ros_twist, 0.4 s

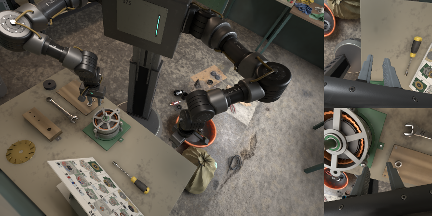R 366 -128 142, 0 0 -100, 17 -98 0, 35. L 480 320 232, 0 -1 -100, 88 -48 1, 22. Base. Camera 858 215 973, -58 -1 -81, -27 95 18

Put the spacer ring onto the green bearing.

right_twist: {linear: {x: -0.088, y: -0.134, z: -0.132}, angular: {x: 0.00, y: 0.00, z: 0.00}}
right_gripper: {position: 0.035}
left_twist: {linear: {x: 0.000, y: 0.000, z: 0.000}, angular: {x: 0.00, y: 0.00, z: 0.00}}
left_gripper: {position: 0.022}
cmd_vel: {linear: {x: 0.000, y: 0.000}, angular: {z: 0.000}}
